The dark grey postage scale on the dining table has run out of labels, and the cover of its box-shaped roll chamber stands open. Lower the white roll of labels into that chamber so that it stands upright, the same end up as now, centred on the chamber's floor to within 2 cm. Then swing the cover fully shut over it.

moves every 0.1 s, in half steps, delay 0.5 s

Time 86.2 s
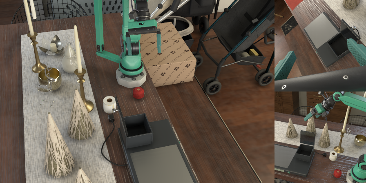C542 R513702531509575434403522513110

hold
R493514507505512491500
R481534516512534477497
R470558527518558460500
R459576536524578450500
R453586540527590445500
R452590543529598445496
R452590543527600447500
R452588543526604449500
R452588543524604454500
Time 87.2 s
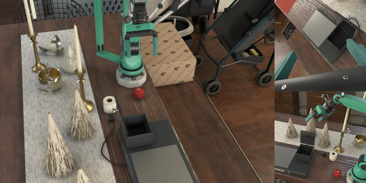C542 R509709534506579439413535536107

R450588543522606456497
R452588545522608460500
R452586543521610462500
R454584542521610466500
R454584542519610468496
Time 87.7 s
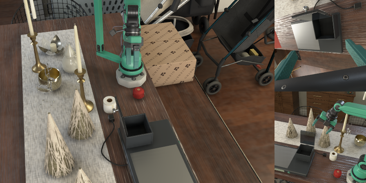C542 R499729544500589454480545587103

R454584542520612472500
R454586542520612474500
R456588542518614476500
R457592540518614480497
R459596538516612482500
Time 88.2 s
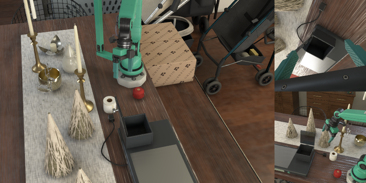C542 R489748553496596471563525574096

R461602536517608486500
R467606533515600489500
R474608528511588493500
R482598520508570495500
R489584511504550498500
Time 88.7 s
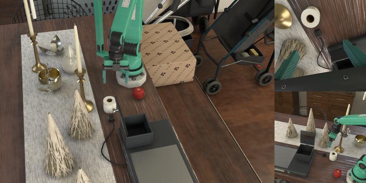C542 R480767562497599488600503500093

R494558505502528500500
R498532502502514500500
R500510502500504500500
R500502500
hold
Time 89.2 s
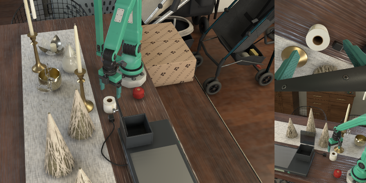C542 R474792568500600500575500434093

hold
R500508500
R498522500
R498538500
R496548500500502500500
R496548500
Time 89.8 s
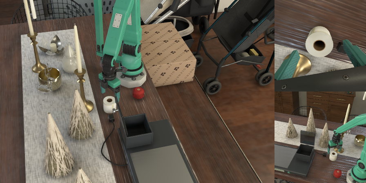C542 R473796568500600500571500430093

R496542502
R498528502
R500516500
hold
R500500500500500500460
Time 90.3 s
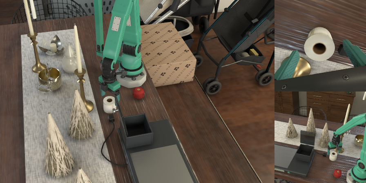C542 R473801568500600500571500430093

R500500500500500500460
R500500500500500500460
R500500500500500500460
R500500500500500500460
R500500500500500500490
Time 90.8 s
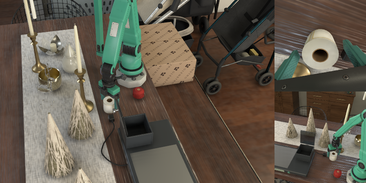C542 R473808568500600500571500430093

R500500500500500500490
R500480500500502500490
R500450500
R502416498500502500500
R504390496500502500500
R511378487
R520376480
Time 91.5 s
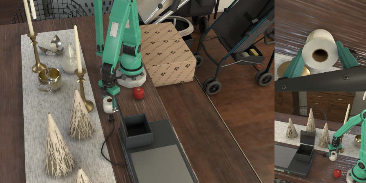C542 R473807568500600500571500430063

R539390464500498500500
R557410447500496500500
R572440429500492500500
R583470416502492500500
R584490406500492500500
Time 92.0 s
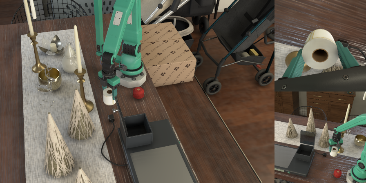C542 R473790568500600500570500428063

R581500398
R572504391
R564506386500500500500
R556506383500502500500
R549506379500504500500
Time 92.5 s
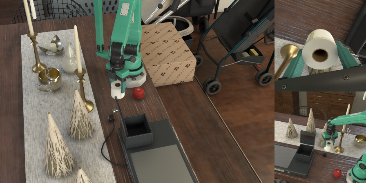C542 R486772556500600500572500431063

R540506390498506500500
R530506409
R519506440
R509504467
hold
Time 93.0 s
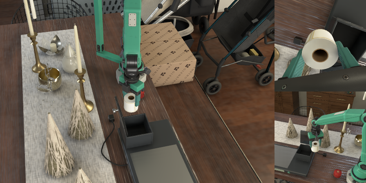C542 R501772532500600501573501432063

hold
hold
R498502500
R496518500
R494538499
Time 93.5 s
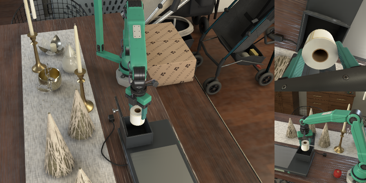C542 R508773515500600500572500430063

R496560498
R498574500
R498578500
R500578500
R500566500
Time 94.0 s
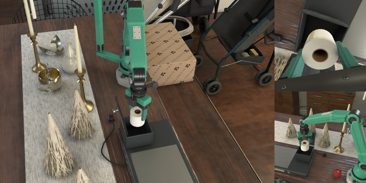C542 R507774514500600500572500430063

R500556500
R500540500
R500530500
hold
R500506500
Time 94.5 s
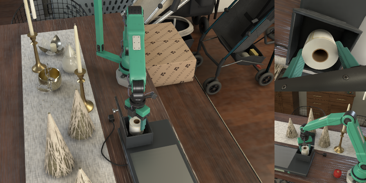C542 R507790514500600500572500430063

hold
hold
R500506500500500500515
hold
hold
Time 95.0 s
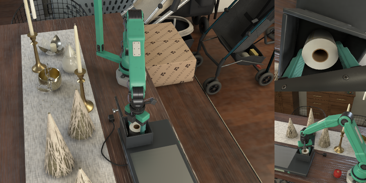C542 R507797514500600500572500430063

hold
R500484500
R500456500
R498424500498500500496
R496400500494500501500
R492394499484502499484
R488400499472504499500
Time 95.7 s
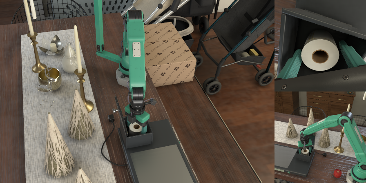C542 R507798514500600500572500430078

R482412500464506497487
R478420500458506498500
R478424498456504498487
R478426498456504500500
R476426500458506500488
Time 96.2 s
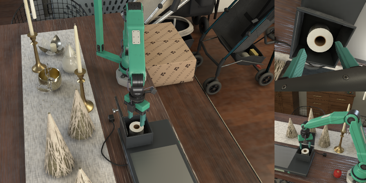C542 R506780514500600494571496430062

R474426500458506500500
R468430501458508500489
R458436500456510502500
R438450502458514502495
R420464503462520503500
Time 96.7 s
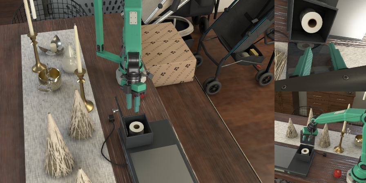C542 R502763514501593462568472433026

R406486504468522503494
R400506505472524505500
R414532504480520504500
R442554503488514503500
R480564504494504501500
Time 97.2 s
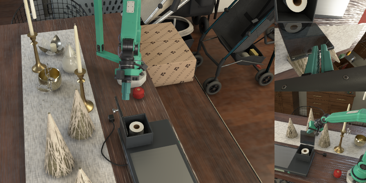C542 R492749514496576435564452440006

R515554509498496500500
R545532514502490500500
R570510520502484500500
R589502526504480500500
R597506527504476500500
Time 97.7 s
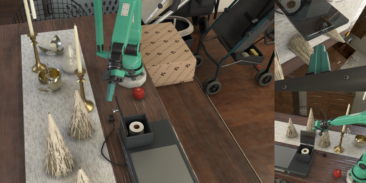C542 R476754515485564425556443440000

R599516527504476500500
R597532525502476500500
R591546524502476500500
R582560521502478500500
R570570518502482500500
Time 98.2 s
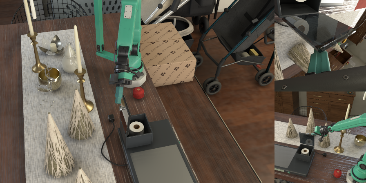C542 R488759518492564424562443446000

R556576515502486500500
R541570512500490500500
R527558508500494500500
R516544505500496500500
R510536503
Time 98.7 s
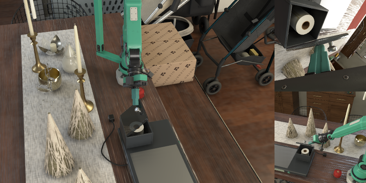C542 R507768524505566425571444456000

R506526501
hold
hold
hold
R500480502502500500519
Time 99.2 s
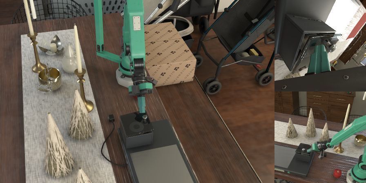C542 R514781526510566425573444461000

R501452506502500500540
R499422510500500500540
R499406516500500500540
R498400522502500500540
R496402524502500500540
R496418522502500500540
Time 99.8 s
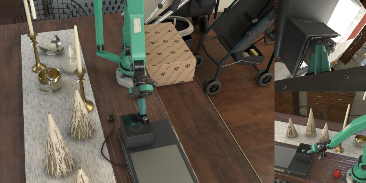C542 R514782526510566426573444461000

R498438518502500500522
R499464510
hold
hold
R500498500
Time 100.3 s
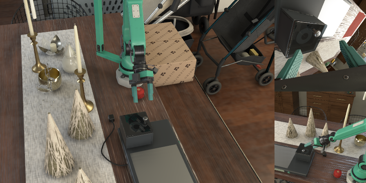C542 R514763530510567426573445460089

hold
hold
hold
hold
hold
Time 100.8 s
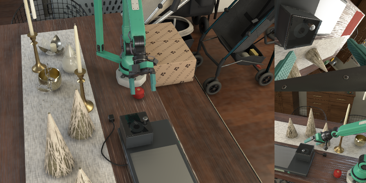C542 R513755532510567427573445460110

hold
hold
hold
hold
hold
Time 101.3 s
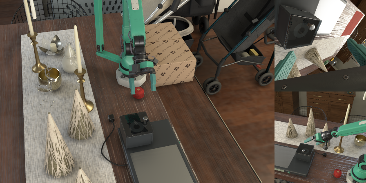C542 R513755532510567427573445460110

hold
hold
hold
hold
hold
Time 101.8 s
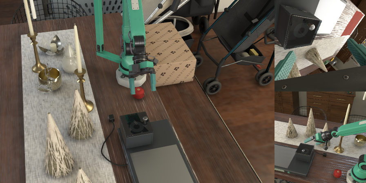C542 R513755532510567427573445460110

done
